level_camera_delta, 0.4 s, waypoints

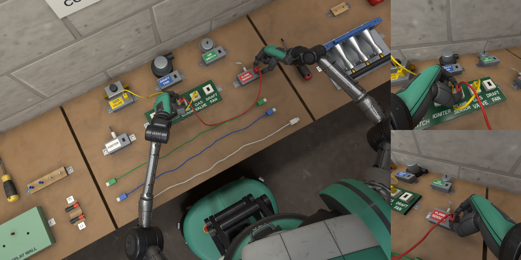R 237 1024 457, -42 85 -31, -50 6 87, 4, tips 16 32 124, 16 58 125, 7 45 63, -10 43 56, -22 42 51. L -54 1015 327, 53 80 30, 50 0 -87, 5, tips 16 -32 124, 16 -60 125, 7 -45 63, -10 -43 56, -22 -42 51. Base. Camera 1070, 0 98 21, 100 0 0

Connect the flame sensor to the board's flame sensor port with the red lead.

R500502500500500499503t500497500i500503500r500500500l500500500 L500500500499500500503t500502500i499497500m500500500r500500500l500500500 B500500500
